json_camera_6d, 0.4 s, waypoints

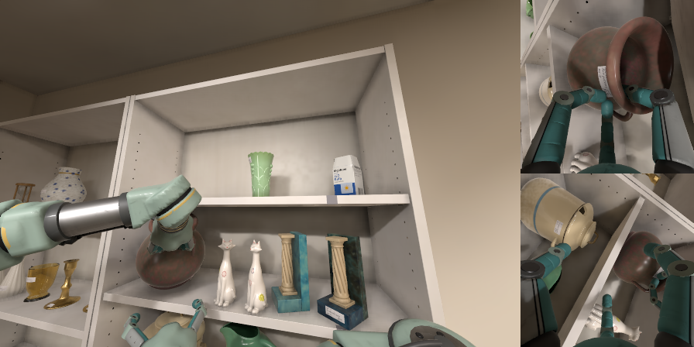R -195 326 359, -47 29 83, -6 -95 30, 116, tips 0 -66 147, 57 33 147, -57 33 147. L -241 193 479, -36 61 70, -19 -79 59, 13, tips 0 23 143, 9 -5 138, -9 -5 138. Camera 226, 0 -98 21
{"right": {"position": [-0.195, 0.326, 0.359], "rotation": [-0.879, -0.095, -0.467, -0.058, -0.951, 0.304], "gripper": 0.116, "thumb": [0.000, -0.066, 0.147], "index": [0.057, 0.033, 0.147], "middle": [-0.057, 0.033, 0.147]}, "left": {"position": [-0.241, 0.193, 0.479], "rotation": [-0.913, -0.081, -0.400, -0.187, -0.787, 0.588], "gripper": 0.013, "thumb": [0.000, 0.023, 0.143], "index": [0.009, -0.005, 0.138], "middle": [-0.009, -0.005, 0.138]}}

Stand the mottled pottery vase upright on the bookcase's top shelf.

{"right": {"position": [-0.195, 0.325, 0.358], "rotation": [-0.879, -0.095, -0.467, -0.059, -0.951, 0.303], "gripper": 0.116, "thumb": [0.000, -0.066, 0.147], "index": [0.057, 0.033, 0.147], "middle": [-0.058, 0.033, 0.147]}, "left": {"position": [-0.242, 0.187, 0.481], "rotation": [-0.916, -0.078, -0.394, -0.184, -0.790, 0.585], "gripper": 0.012, "thumb": [0.000, 0.020, 0.141], "index": [0.011, -0.006, 0.139], "middle": [-0.011, -0.007, 0.140]}}
